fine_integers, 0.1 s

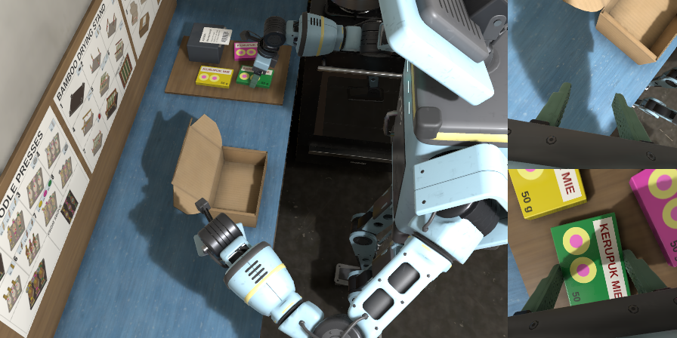R 485 -448 824, 30 -3 -95, -9 -100 0, 79. L 472 236 936, 13 -34 -93, -91 -42 3, 56. Base. Camera 300 745 2048, 9 -55 -83, -99 -14 -1
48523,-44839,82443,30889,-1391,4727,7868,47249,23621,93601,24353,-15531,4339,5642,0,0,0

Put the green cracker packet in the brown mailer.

48514,-44273,86543,30886,-1399,4730,7393,47270,23598,93589,24354,-15530,4332,5642,-16,3,1
